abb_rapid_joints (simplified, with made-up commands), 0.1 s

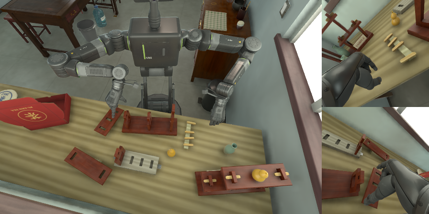R joints 98 52 -93 138 -121 104 -68, 379 -210 184, 1 0 -100, 86 -51 1, 70, tips 15 -11 123, 15 104 124, 6 43 74, -10 40 66, -21 39 59. L joints 70 83 -86 121 57 -43 36, 415 337 73, 0 0 -100, -97 25 0, 11, tips 15 -28 124, 15 -65 125, 6 -43 74, -10 -40 66, -21 -39 60. Torso joints 288. Base. Camera 827 25 947, -51 0 -86, 2 100 -1
T_ROB_R: MoveAbsJ [97.8,52.4,-93.0,138.3,-121.2,104.1,-67.6], v10, fine, tool0;
T_ROB_R: g_MoveTo 70.1;
T_ROB_R: Set_thumb [14.8,-11.3,123.2];
T_ROB_R: Set_index [15.0,104.4,124.1];
T_ROB_R: Set_middle [6.5,43.2,74.0];
T_ROB_R: Set_ring [-9.8,40.0,65.8];
T_ROB_R: Set_little [-21.3,39.1,59.4];
T_ROB_L: MoveAbsJ [70.4,83.1,-86.2,120.6,57.2,-43.3,35.5], v10, fine, tool0;
T_ROB_L: g_MoveTo 11.3;
T_ROB_L: Set_thumb [14.9,-28.0,124.1];
T_ROB_L: Set_index [15.4,-65.2,124.9];
T_ROB_L: Set_middle [6.4,-43.4,74.0];
T_ROB_L: Set_ring [-9.6,-40.4,66.4];
T_ROB_L: Set_little [-21.4,-39.0,59.7];
Set_torso [288.3];
Set_base [0.0,0.0,0.0];

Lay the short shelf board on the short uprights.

T_ROB_R: MoveAbsJ [102.6,50.7,-99.8,137.8,-117.5,106.2,-55.7], v300, fine, tool0;
T_ROB_R: g_MoveTo 69.9;
T_ROB_R: Set_thumb [15.7,-11.8,122.8];
T_ROB_R: Set_index [14.5,104.5,124.5];
T_ROB_R: Set_middle [6.5,43.2,74.1];
T_ROB_R: Set_ring [-9.9,40.0,65.0];
T_ROB_R: Set_little [-20.7,39.2,58.7];
T_ROB_L: MoveAbsJ [70.5,83.2,-86.1,120.7,57.3,-43.4,35.5], v10, fine, tool0;
T_ROB_L: g_MoveTo 11.6;
T_ROB_L: Set_thumb [15.0,-27.8,124.1];
T_ROB_L: Set_index [15.3,-65.6,125.0];
T_ROB_L: Set_middle [6.4,-43.3,73.8];
T_ROB_L: Set_ring [-9.6,-40.4,66.6];
T_ROB_L: Set_little [-21.3,-38.9,59.9];
Set_base [0.3,0.0,0.0];
